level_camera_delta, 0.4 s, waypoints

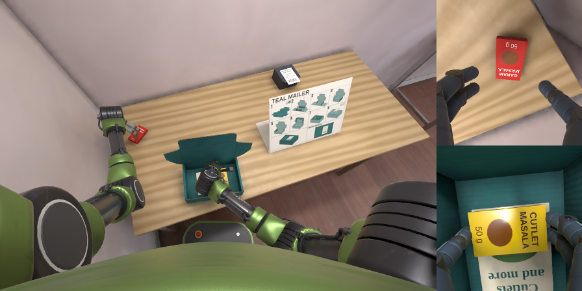R 15 931 279, 29 96 4, 14 0 -99, 89, tips 0 -55 146, 12 52 147, -12 52 147. L -441 859 513, 11 97 20, -88 1 47, 77, tips 0 47 146, 12 -47 147, -12 -46 147. Base. Head 0 64. Camera 1747, 0 90 44, 100 0 0

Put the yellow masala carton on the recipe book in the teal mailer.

R500501499500501500502t500498500i500502500m500502500 L505520505500500500501t500500500m500500500 B500500500
